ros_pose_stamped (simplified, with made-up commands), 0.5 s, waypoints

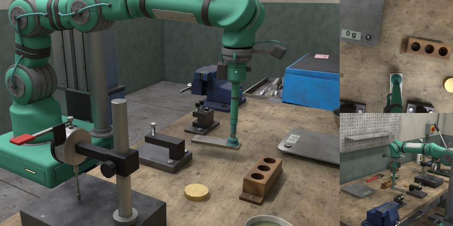R -28 626 42, 0 0 -100, 94 33 0, 0. Camera 707 912 398, -80 -50 -34, -53 85 -1
pose: {position: {x: -0.0278, y: 0.6264, z: 0.0424}, orientation: {x: -0.577, y: -0.817, z: 0.001, w: 0.003}}
gripper: {position: 0.0000}

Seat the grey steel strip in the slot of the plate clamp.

pose: {position: {x: -0.0225, y: 0.5375, z: 0.0372}, orientation: {x: -0.325, y: -0.946, z: 0.004, w: -0.002}}
